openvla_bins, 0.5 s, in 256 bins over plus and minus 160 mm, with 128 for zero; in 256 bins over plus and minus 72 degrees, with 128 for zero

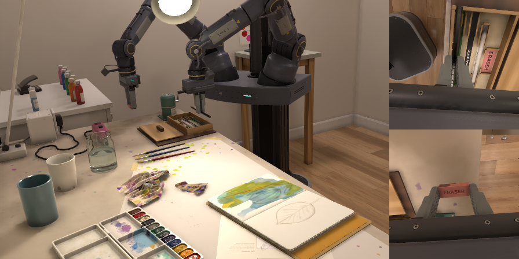R -256 -105 1607, 9 94 33, -42 -26 87, 48. L 21 -74 1475, 8 94 33, -90 21 -37, 7. Base. Camera 482, -8 -94 -33

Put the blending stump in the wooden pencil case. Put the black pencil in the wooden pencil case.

128 129 128 128 128 128 101 110 132 128 128 128 128 0 128 128 128
